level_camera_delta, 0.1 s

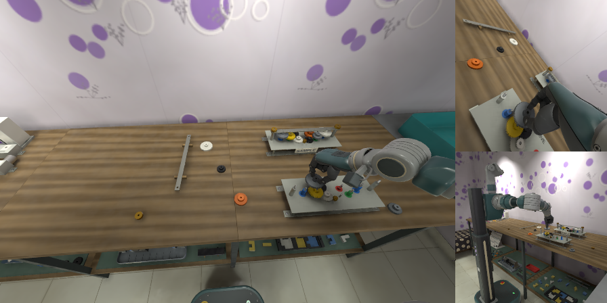R 287 464 305, 0 100 1, -48 -1 88, 5, tips 15 32 124, 16 59 125, 7 45 63, -10 43 56, -22 42 51. Base. Camera 592, 0 74 67, 100 0 0

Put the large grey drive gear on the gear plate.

R478505486499500500495t501512497i502489496m500500500l501499501 B500500500
